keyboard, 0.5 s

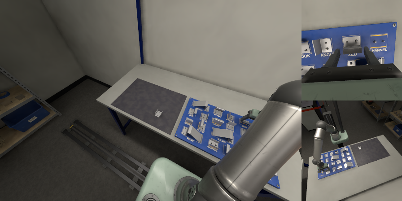R 652 602 319, 12 97 22, 88 0 -48, 65. Base. Camera 660, 0 77 64, 100 0 0

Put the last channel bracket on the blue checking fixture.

> a112 r41 w11 k2 j1 x7
